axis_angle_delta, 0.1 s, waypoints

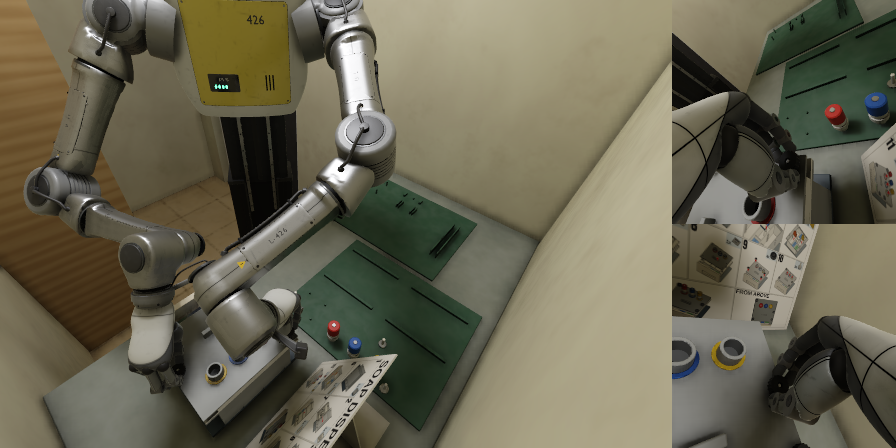R 625 -165 133, 0 0 -100, 99 -12 0, 18, tips 16 34 134, 26 69 135, 7 67 135, -11 47 60. L 581 49 131, -1 0 -100, 90 -43 -1, 17, tips 16 -34 134, 26 -68 136, 6 -66 135, -11 -47 60. Base. Camera 924 49 752, -72 18 -67, 19 98 6

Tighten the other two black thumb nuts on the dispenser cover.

right position: 0.0 0.0 0.1; rotation: -0.95 -0.30 0.07 0.4; gripper: 0.3; thumb: 0.0 0.4 -0.1; index: 0.0 -0.2 0.0; middle: 0.0 -0.2 -0.1; ring: 0.0 -0.1 0.0
left position: 0.1 0.0 0.0; rotation: 0.56 -0.76 0.33 0.5; gripper: 0.3; thumb: 0.0 -0.5 -0.1; index: 0.0 0.3 0.0; middle: 0.0 0.2 -0.1; ring: 0.0 0.1 0.0
base: 0.0 0.0 0.0
